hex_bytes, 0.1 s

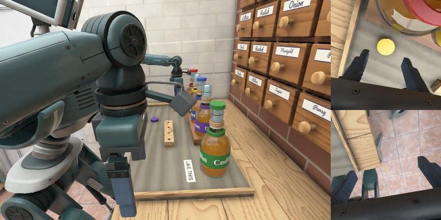R -62 209 228, 0 100 0, 0 0 -100, 110. L 58 334 1040, 0 100 1, 18 1 -98, 60. Base. Camera 443, -2 38 93, 100 5 0

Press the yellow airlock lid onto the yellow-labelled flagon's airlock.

8008008008008008000007F5807879800800800754800800800
